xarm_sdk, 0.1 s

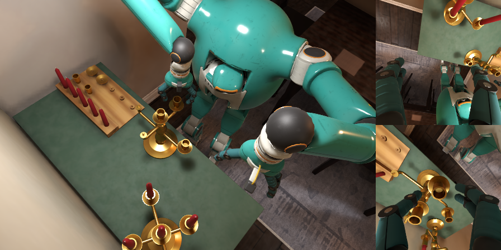R 295 -102 261, 1 0 -100, -56 83 0, 65, tips 0 -42 145, 12 40 146, -12 41 146. L 489 208 441, 0 0 -100, 0 -100 0, 126, tips 0 75 145, 12 -74 147, -12 -74 147. Base. Camera 746 138 1014, -44 -17 -88, -52 85 10
right.set_servo_cartesian([294.8, -101.9, 261.1, -179.9, 0.4, -146.2])
right.set_gripper_position(439)
right.move_thumb(0.0, -41.7, 145.4)
right.move_index(11.5, 40.4, 146.4)
right.move_middle(-11.5, 40.7, 146.3)
left.set_servo_cartesian([489.5, 208.3, 441.4, 179.9, 0.0, 0.1])
left.set_gripper_position(850)
left.move_thumb(0.0, 75.1, 145.4)
left.move_index(11.5, -74.1, 146.5)
left.move_middle(-11.5, -74.1, 146.5)
base.move(0.0, 0.0, 0.0)

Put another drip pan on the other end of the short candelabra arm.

right.set_servo_cartesian([296.4, -109.8, 282.1, -179.9, 0.4, -146.1])
right.set_gripper_position(443)
right.move_thumb(0.0, -41.5, 145.3)
right.move_index(11.5, 40.8, 146.2)
right.move_middle(-11.5, 40.3, 146.3)
left.set_servo_cartesian([489.1, 208.3, 441.8, 179.9, -0.1, 0.1])
base.move(0.1, -0.1, 0.0)
